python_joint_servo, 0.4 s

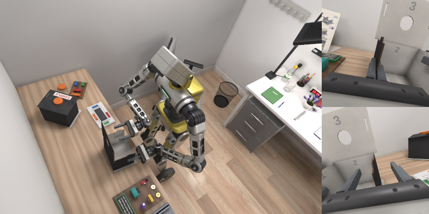R joints 39 17 -104 106 -52 -103 -80, 399 -21 928, 100 -5 -3, -5 -100 -1, 84. L joints 3 41 -64 107 -84 -63 -66, 407 159 892, 100 -5 7, -5 -100 0, 2. Torso joints 471. Base. Camera 688 622 2141, -42 -46 -78, -85 50 17
right.servo_j([0.686, 0.291, -1.817, 1.842, -0.903, -1.796, -1.394])
right.gripper.move(0.084)
left.servo_j([0.055, 0.712, -1.124, 1.862, -1.473, -1.107, -1.157])
left.gripper.move(0.002)
torso.move(0.471)
base.move(0.000, 0.000, 0.000)

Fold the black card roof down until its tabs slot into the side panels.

right.servo_j([0.699, 0.286, -1.479, 2.171, -0.631, -1.801, -1.816])
left.servo_j([0.055, 0.708, -1.125, 1.856, -1.474, -1.109, -1.154])
left.gripper.move(0.000)
